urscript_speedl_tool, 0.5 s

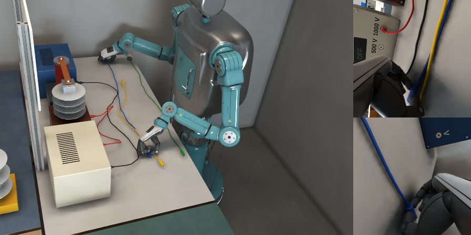R -273 1157 1982, -18 85 50, -94 0 -33, 3, tips 18 33 107, 19 57 108, 7 43 74. L 26 1158 1212, 18 85 -50, 94 0 35, 3, tips 17 -32 106, 18 -58 107, 7 -44 74. Base. Camera 1158, 8 61 79, 99 -13 0

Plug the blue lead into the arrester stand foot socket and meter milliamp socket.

speedl(in_tool([-0.004, 0.000, -0.008, 0.00, 0.00, 0.00]), a=5) # right
rq_move(255) # right
set_thumb([0.001, 0.001, -0.003]) # right
set_index([0.000, -0.001, -0.003]) # right
set_middle([0.000, -0.001, -0.007]) # right
speedl(in_tool([-0.005, 0.001, -0.008, 0.00, 0.00, 0.00]), a=5) # left
rq_move(255) # left
set_thumb([0.001, -0.014, -0.006]) # left
set_index([0.002, 0.012, -0.007]) # left
set_middle([0.000, 0.000, -0.004]) # left
set_base([0.000, 0.000, 0.000])
